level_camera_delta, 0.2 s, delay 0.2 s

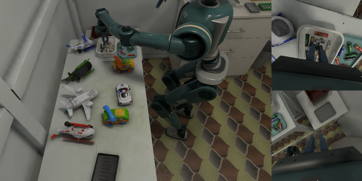R 162 687 1316, -42 90 9, 23 1 97, 18. L -203 816 1061, 0 100 1, 100 0 6, 13. Base. Camera 1614, 0 79 62, 100 0 0

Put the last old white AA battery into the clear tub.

R500500500500500500501 L500504500500500500496
